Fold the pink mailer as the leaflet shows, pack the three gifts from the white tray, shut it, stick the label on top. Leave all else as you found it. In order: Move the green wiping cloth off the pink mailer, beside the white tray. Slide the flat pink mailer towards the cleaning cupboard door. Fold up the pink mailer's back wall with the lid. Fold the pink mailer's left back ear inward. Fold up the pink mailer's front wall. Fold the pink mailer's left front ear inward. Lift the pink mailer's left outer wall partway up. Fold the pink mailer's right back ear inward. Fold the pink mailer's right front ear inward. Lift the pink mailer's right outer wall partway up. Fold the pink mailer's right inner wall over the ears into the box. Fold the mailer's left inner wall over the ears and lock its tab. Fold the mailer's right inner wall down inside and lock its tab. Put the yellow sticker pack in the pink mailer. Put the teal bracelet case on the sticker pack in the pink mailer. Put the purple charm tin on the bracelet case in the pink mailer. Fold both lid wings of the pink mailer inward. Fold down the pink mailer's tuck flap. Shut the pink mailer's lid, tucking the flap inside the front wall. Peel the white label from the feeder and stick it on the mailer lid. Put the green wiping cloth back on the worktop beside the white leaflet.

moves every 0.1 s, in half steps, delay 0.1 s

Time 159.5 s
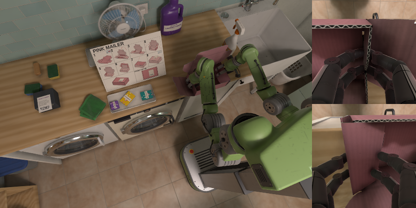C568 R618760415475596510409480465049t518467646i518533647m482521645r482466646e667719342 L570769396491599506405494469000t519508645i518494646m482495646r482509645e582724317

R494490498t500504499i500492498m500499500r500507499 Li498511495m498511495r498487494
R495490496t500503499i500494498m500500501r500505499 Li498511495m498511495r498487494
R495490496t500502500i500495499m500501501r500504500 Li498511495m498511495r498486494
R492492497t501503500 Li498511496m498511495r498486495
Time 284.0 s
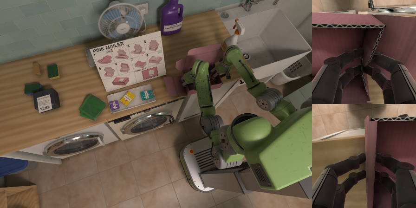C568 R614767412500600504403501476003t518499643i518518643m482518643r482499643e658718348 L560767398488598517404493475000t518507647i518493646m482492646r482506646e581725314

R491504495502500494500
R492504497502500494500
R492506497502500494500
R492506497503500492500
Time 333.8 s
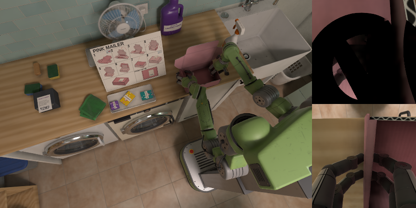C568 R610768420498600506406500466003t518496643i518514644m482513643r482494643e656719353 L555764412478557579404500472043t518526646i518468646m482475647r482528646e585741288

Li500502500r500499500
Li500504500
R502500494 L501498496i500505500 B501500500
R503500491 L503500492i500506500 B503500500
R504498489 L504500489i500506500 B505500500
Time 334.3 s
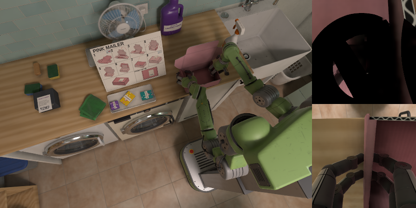C568 R610768419498600506406500466003t518496643i518514644m482513643r482494643e656719353 L555764411478557579404500472042t518526646i518468647m482474647r482526647e585741287

R505498485 L505500485i500506500 B508500500
R509500482 L507498481i500506499 B510500500
R509502480 L507500479i500506499 B511500500
R508498477 L508498477i500506499 B512500500
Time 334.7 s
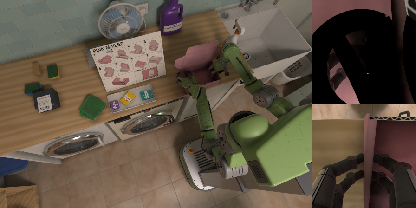C568 R611768419498600507406500466003t518496643i518514644m482513643r482494643e656720353 L555764411478557579404500473038t518526646i518472647m482474647r482526647e585740287

R510498472 L510498472 B513500500
R513498470 L511498470i500505499 B514500500
R513500469 L511500470 B515500501
R511498468 L511500470 B516500501
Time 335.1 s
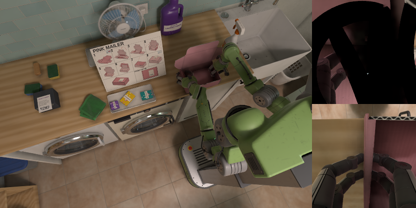C568 R611768419498600507406500466003t518496643i518514644m482513643r482494643e657721354 L555764411478557579404500472036t518526646i518474647m482474647r482526647e584740287

R511500470 L511500470 B516500500
R513500470 L513500470 B516500500
R513498470 L513500470i500503499 B515500500
R510498472 L510500472 B514500500
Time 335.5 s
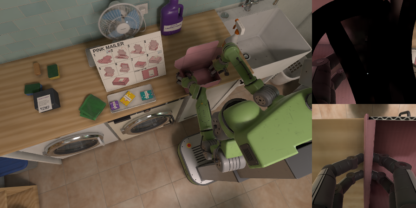C568 R610768419497600507406500466003t518495643i518514644m482513643r482494643e658721355 L555764411478557579404500472035t518526646i518475646m482474647r482526647e583739286

R509498474 L509498474i500502500 B513500500
R511500476 L509498475i500501500 B512500500
R509500480 L507498479 B510500500
R508500484 L506500483i500501500 B508500500
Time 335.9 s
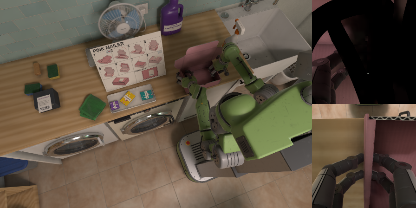C568 R610768419497600507406500466003t518495643i518514644m482513643r482494643e659722356 L555764411477557579404500472035t518526646i518475647m482474647r482526647e582737286

R505498485 L505500487 B507500500
R504498489 L503498491 B505500500
L502498494
L501500496i500501499
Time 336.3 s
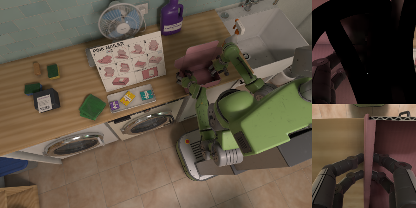C568 R610768419498600507406500466003t518496643i518514644m482513643r482494643e659722357 L555764411477557579404500472035t518526646i518475647m482474647r482526647e581737286

hold
hold
Li500501500
hold
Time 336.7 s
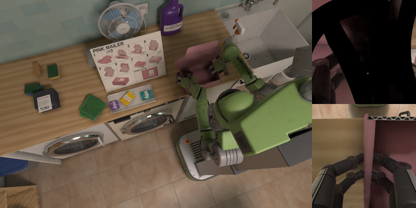C568 R610768419498600507406500466003t518495643i518514644m482513643r482494643e659722357 L555764411477557579404500472036t518526646i518474646m482474647r482526647e581736286

hold
L501502496496498499500t500499500i500502500m500503500r500497500
L503506492492496497500t500494499i500508498m500509498r500491498
L503508492492496497500t500489497i500515495m500516495r500484495
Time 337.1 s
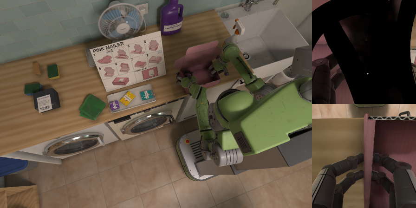C568 R610768419498600506406500466003t518495643i518514644m482513643r482494643e659722357 L555764411477558578404500472036t518526646i518474646m482475647r482526647e581736286

L501508496492498497500i500515495m500514495r500486495
L503508499492500499500t500491496i500516494m500514494r500485494
L503508497494500498500t500492497i500513496m500510496r500485495
L501506496496500499500t500489497i500513496m500511497r500482494
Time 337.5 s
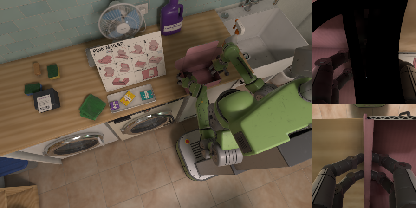C568 R611768419498600506406500466003t518495643i518514644m482513643r482495643e659722357 L555766410477563574405500470014t518516644i518486643m482491641r482516643e580736288

Li500508498
L501504498i500505500m500509497
L499502497i500505498m500510495
L499502497i500506498m500511495
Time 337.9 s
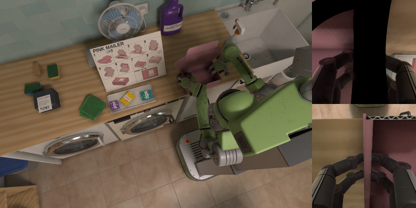C568 R611768419498600507406500466003t518495643i518514644m482513643r482495643e659722357 L554766410477564573405500470005t518512644i518492642m482493642r482513643e580736288

L499502497i500507497
Lm500512494
hold
L501500498
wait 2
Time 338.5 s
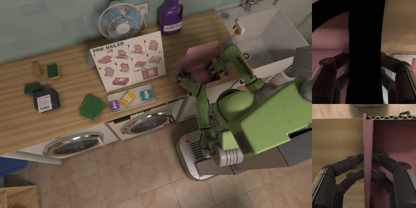C568 R610768419498600506406500466003t518495643i518514644m482513643r482495643e659722357 L554766410477564573405500470005t518512644i518491643m482493642r482512643e581736288

Lm500513494
hold
Li500506498
hold
Lm500513493
Lt500494497i500505498m500511494r500488495
L501504498t500496498i500503499m500509495r500490496
L501508498502500501500t500497499i500501500m500507497r500492498
L501510498i500500501r500493498
L501514498502500501500t500498499i500499501
L500516500m500507497r500493498
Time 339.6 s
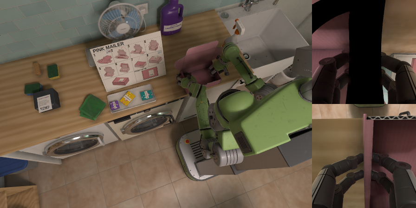C568 R610768419498600507406500466003t518495643i518514644m482513643r482495643e659722357 L554766410477563574405500470006t518512644i518490643m482492642r482513644e581736288

L500518500500500500500t501499500m500506497r500494498
L501518498502500501500
L501520498
Rt501519489m499468481 Li500503498m500501500
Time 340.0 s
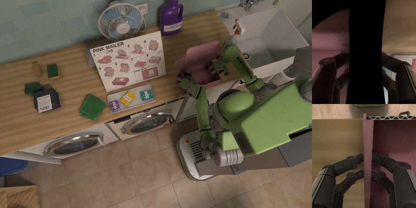C568 R610768419498600507406500466003t518495643i518514644m482513643r482495643e659722357 L554767410476562575405500470007t519513644i518489644m482492642r482513644e581737287

Lm500501501
hold
hold
L500518500506500502500
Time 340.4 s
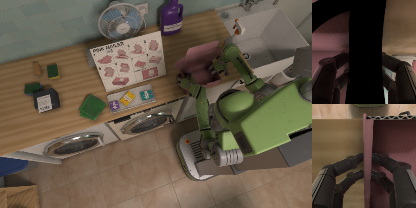C568 R610768419498600507406500466003t519495643i518514644m482513643r482495643e659722357 L554768410477563574405500470007t519513644i518490643m482491643r482513644e581737288

L500522500i500502499r500494498
L501524498508500503500
L501526498
L500528500509500503500
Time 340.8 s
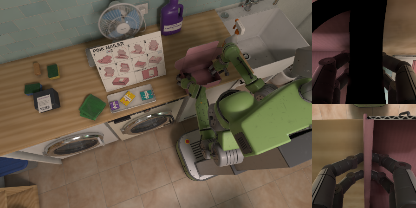C568 R611768419498600507406500466003t519495643i518514644m482513643r482495643e659722357 L554768410477562575404500470007t519513644i518490643m482491643r482513644e581737287

L500530500
L499530497509498503500
L498530499
hold
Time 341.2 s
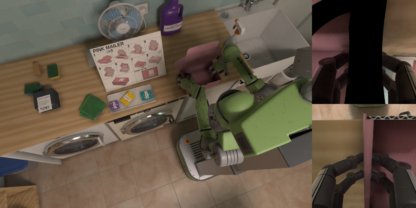C568 R611768419498600507406500466003t519495643i518514644m482513643r482495643e659722357 L554768410478562575404501471007t519513644i518490643m482491643r482513644e581737288

hold
L498532499
L498534499511498506500
L498536499513498507500
L498538499513498505500
L498542499
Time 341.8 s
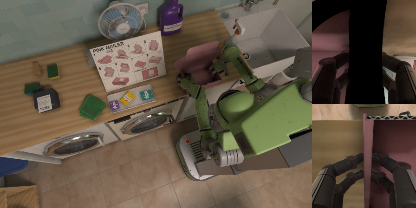C568 R611768419498600507406500466003t519495643i518514644m482513643r482494643e659722357 L554768410478562576404501471007t519514645i518491643m482492643r482514644e581737287

L497544497
Lt499497499
L493544495509494510500
hold
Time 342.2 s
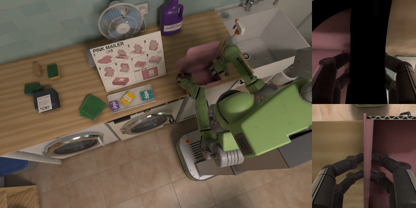C568 R611768419498600507406501466003t519495643i518514644m482513643r482494643e659722357 L555768410480561577404503472008t519515645i518491643m482492643r482515644e581737287

L493546495
L493544495
L494538494506494508500
L494530494504494506500
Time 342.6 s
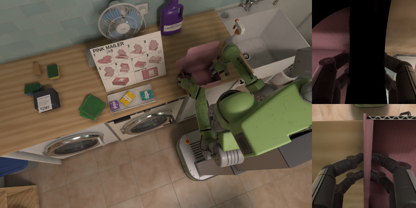C568 R611768419498600507406500466003t519495643i518513644m482513643r482494643e659722357 L555768410480561576404503472008t518515645i518491643m482492643r482515644e581737287

L493522495504494506500
L494514498505496504500t500498499r500495498
L496510499t501500500i500501500m500501500r500499500
L496508499507498505500t500501500i500501500m500500499r500501500
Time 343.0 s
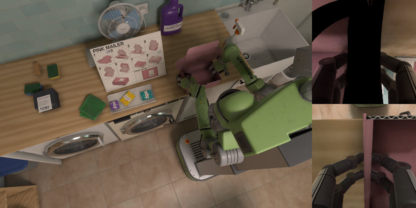C568 R611768419498600507406500466003t519495643i518513644m482513643r482494643e659722357 L554768410478564573404501471007t518514644i518491643m482491643r482514644e581737288

L498508499505498504500t500502500i500499500m500499500r500502500
Lt500503500i500498500m500498500r500503500
Rt500520488i500470482m500468480
hold
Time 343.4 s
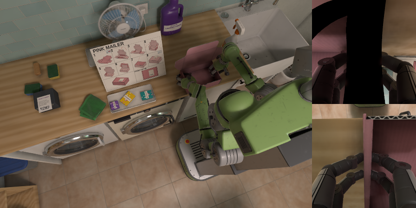C568 R611768419498600507406500466003t519495643i518513644m482513644r482494643e659722357 L554768410478564574404500471012t518516645i518489643m482490643r482516644e581737288

Lr500499500
Lr500499500
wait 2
L498502499504498501500i500501499
L500496500502498501500t500501500i500499499m500498500r500501500
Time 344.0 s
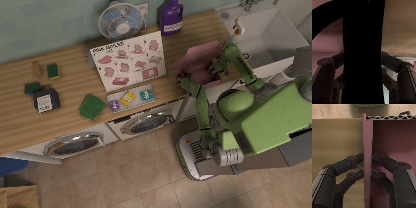C568 R611768419498600507406500466003t518495643i518514644m482513644r482494643e659722357 L554768410478564574404501471014t518517645i518488643m482489643r482516644e581736288

L502490501502498501500
L502486501502500501500
L503488499
L504494499
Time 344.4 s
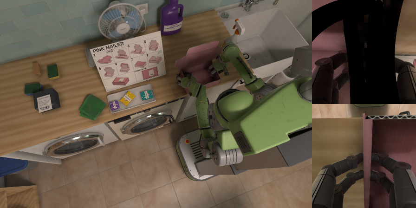C568 R610768419498600507406500466003t518495643i518514644m482513643r482494643e659722357 L554766410478564573404501470017t518518645i518485643m482487643r482518645e581736288

Li500502499
hold
L501498498i500503499
Lt499500500
hold
L501504498i500503499
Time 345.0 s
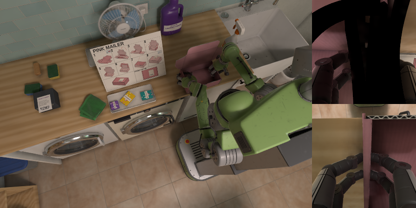C568 R610768419497600507406500466003t518495643i518514644m482513643r482494643e659722357 L555766410478564574405501470017t518519645i518485643m482487643r482519645e580736288

L501508498r500498499
L499510497501500503500i500504499
L499510497
L501508498502500501500t501500500r500498500
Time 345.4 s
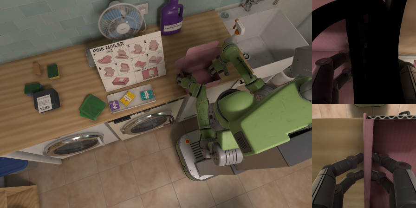C568 R610768419497600507406500466003t518495643i518514644m482513644r482495643e659722357 L555767410477563574405500470016t517519645i518486643m482487643r482518644e580736288

L501510498
Li500502500
L501508498504500501500
Lr500498499
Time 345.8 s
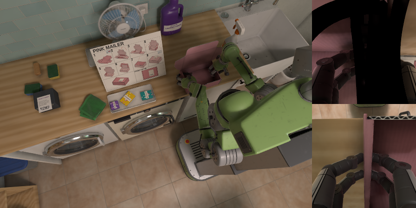C568 R610768419498600507406500466003t518495643i518514644m482513644r482495643e659722357 L555768410477564574405500470015t518519645i518488643m482487643r482518645e580736288

hold
L499508497t500502500i500498500m500497500r500500499
L501502498t500504501i500493502m500492502r500502501
L501494498i500490503m500491502r500504501
L503490499508500503500t500505501i500487503m500491502r500507502
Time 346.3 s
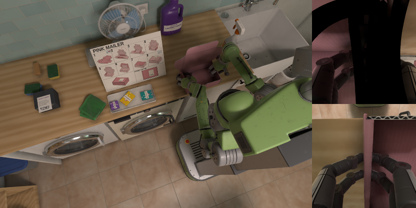C568 R610768419498600507406500466003t518495643i518514644m482513644r482495643e659722357 L555768410477564574405501470020t518521645i518485643m482485644r482519645e580736288

L503488499509500503500i500489503m500494502
L504490499508500503500i500491502m500496501
L507492498506500502500m500497501
L508496501
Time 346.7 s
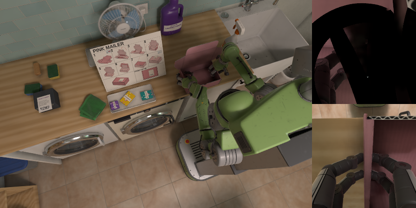C568 R610768419498600507406500466003t518495643i518514644m482513644r482494643e659722357 L555766410477560576405501470038t518525646i518471647m482476646r482525646e580736286

L508498501
Li500501500
L504500499i500503499
Li500504499
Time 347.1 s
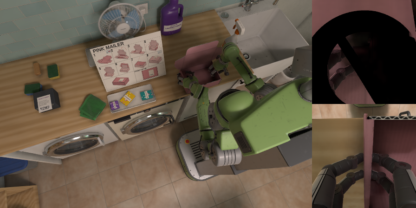C568 R610768419498600507406500466003t518495643i518514644m482513643r482494643e659722357 L556765410476559577405500470041t518526646i518469648m482474647r482527647e580736286

Li500504499
Lt500498500i500505499m500504499r500495499
Lt500494499i500510498m500510498r500489498
Lt500490498i500514497m500514496r500484496
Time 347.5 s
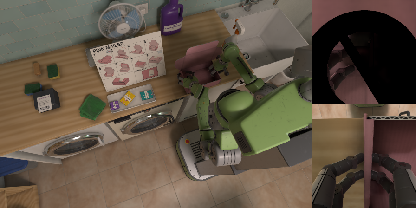C568 R610768419498600507406500466003t518495643i518514644m482513643r482494643e659722357 L557765411476559577405500470039t518526646i518471647m482475647r482527647e580736286

Lt500493498i500509498m500509498r500488497
Li500504499r500491498
Lt500498499i500499500m500498501r500496499
L503500499t500499500i500497501m500496502r500497500
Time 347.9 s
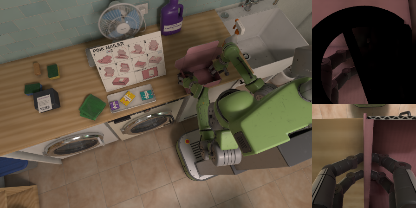C568 R611768419498600507406500466003t518495643i518514644m482513643r482494643e659722357 L556765411476559577405500470026t518522646i518480645m482486644r482522646e580736286

L503504499502500501500i500497501m500495502r500498500
L503508499t500499500m500495501r500499499
L503512499t500499500i500499500r500499499
Rt500520487r501532478 L503516499502500501500t500499500i500499500
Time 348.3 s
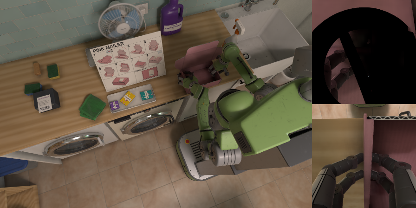C568 R611768419498600507406500466003t518495643i518514644m482513643r482494643e659722357 L557766411476558578405500470031t518523646i518476646m482482646r482523647e580737286

L501514498t500499500m500498500r500499500
L501516498504500501500t500499500
L501518498t500499500r500499500
L501518498m500499501
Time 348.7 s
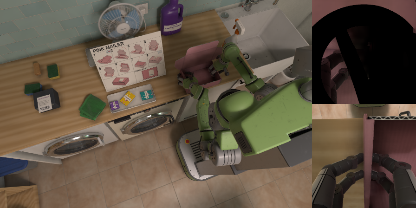C568 R611768419498600507406500466003t518495643i518514644m482513643r482494643e659722357 L557767411475557578405500470033t518524646i518475646m482479646r482524646e579737285

Lt500499500
L498514499506502500500t500499500
hold
hold
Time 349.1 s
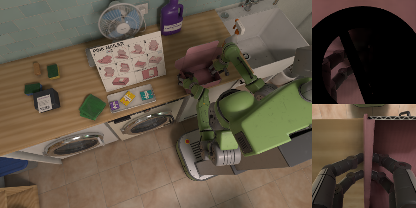C568 R611768419498600507406500466002t518495643i518514644m482513643r482494643e659722357 L557768411475558578405500469033t518524647i518475646m482478647r482526647e579737285

L501502498503502499500
L501492498501502498500t500499500r500498500
L498486499t500499500r500499500
L498480499500502500500t500500499m500499500r500500499
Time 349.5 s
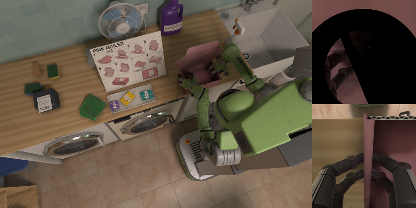C568 R610768419498600507406500466002t518495643i518514644m482513643r482494643e659722357 L557768411475558577405500469035t518525647i518475646m482478647r482526647e579737286

L499484496t500501500i500499500m500498500r500501500
L499492496t500499500i500501500m500499500r500500499
L497496497t500501500i500499500m500499500r500501500
L494498498t500503500i500498500m500497500r500503500
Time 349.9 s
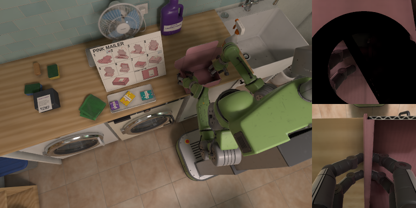C568 R610768419497600507406500466002t518495643i518514644m482513644r482495643e659722357 L556765410475559577405500470037t518526647i518473647m482477647r482527647e580736286

L494500498t500509500i500492500m500489500r500509501
L495502496t500509500i500490499m500489500r500508500
L497502497i500491499r500505500
L499504497t500502500i500493499
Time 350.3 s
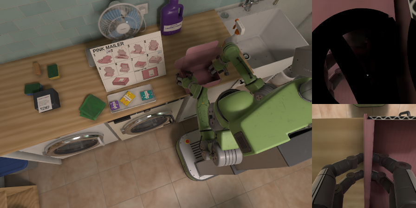C568 R610768419498600507406500466002t518495643i518514644m482513643r482494643e659722357 L555765410476559577405500470051t518533647i518466647m482469647r482533647e580736286

hold
Li500499500
hold
Li500502501
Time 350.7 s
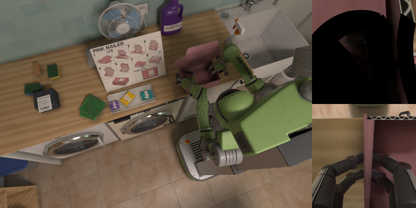C568 R610768419498600507406500466002t518495643i518514644m482513643r482494643e659722357 L554766410476559577405500470060t518535647i518459646m482465647r482535647e581736285

Li500503501
L501504498i500504501
L501508498i500504500
L500510500502500501500i500504500
L501512498504500501500
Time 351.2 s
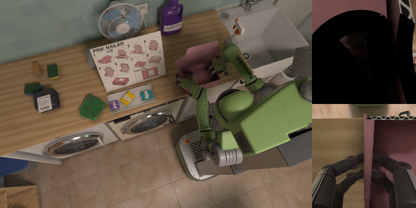C568 R610768419498600507406500466002t518495643i518514644m482513643r482494643e659722357 L555766410476559577405500470057t518535647i518462647m482465647r482535647e581736285

L501514498i500503500
L499518497504500501500
L499520497506500502500
L499522497
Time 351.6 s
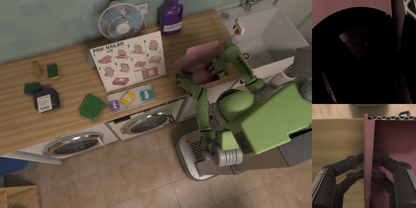C568 R610768419498600507406500466002t518495643i518514644m482513643r482494643e659722357 L555767410475558578405500470055t518535647i518464647m482465647r482535647e580737285

L499522497508502501500
hold
hold
L497512497506500502500
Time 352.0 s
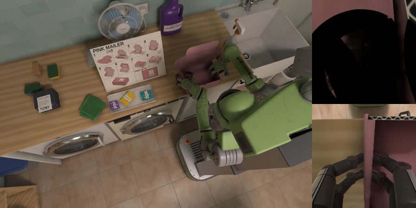C568 R610768419497600507406500466002t518495643i518514644m482513644r482495643e659722357 L555767410476559577405500470055t518535647i518464647m482465647r482535647e580737286

L497504497504502501500t500498500m500502500r500498500
L498496499t500496499i500506499m500506499r500494499
L502490501504506501500t500492498i500511498m500511498r500490498
L504488499504508501500t500491498i500514497m500512497r500488497
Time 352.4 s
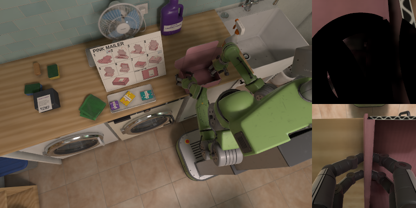C568 R610768419498600507406500466002t518495643i518514644m482513644r482495643e659722357 L555767410476560577405500470053t518533647i518465647m482467647r482533646e580737286

L506490500504508499500t500496499i500507499m500505499r500495499
L506494500503508499500t500497499i500507498m500504499r500495499
L506496500502510501500t500501501i500501500m500499501r500501501
L506498500502508501500t500499500i500504499m500502500r500497500
